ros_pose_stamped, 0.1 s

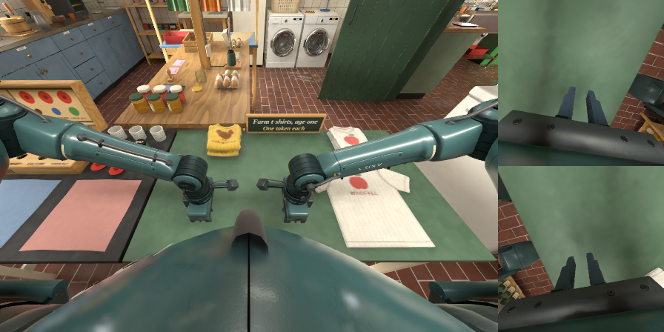R 317 -115 69, 0 1 -100, 100 -1 0, 22. L 323 124 61, 1 1 -100, -100 -1 -1, 22. Base. Head 0 50. Camera 106 0 549, 64 0 -77, 0 -100 0
right_pose: {position: {x: 0.3173, y: -0.1150, z: 0.0687}, orientation: {x: -0.712, y: -0.702, z: -0.002, w: 0.005}}
right_gripper: {position: 0.0223}
left_pose: {position: {x: 0.3233, y: 0.1243, z: 0.0611}, orientation: {x: -0.712, y: 0.702, z: 0.000, w: 0.005}}
left_gripper: {position: 0.0220}
base: {forward: 0.0000, left: 0.0000, turn_left: 0.000}
head: {pan: -0.001, tilt: 0.872}

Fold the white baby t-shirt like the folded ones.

right_pose: {position: {x: 0.3175, y: -0.1153, z: 0.0685}, orientation: {x: -0.712, y: -0.702, z: -0.002, w: 0.005}}
left_pose: {position: {x: 0.3234, y: 0.1241, z: 0.0611}, orientation: {x: -0.712, y: 0.702, z: 0.000, w: 0.005}}
base: {forward: -0.0049, left: -0.0297, turn_left: -0.002}
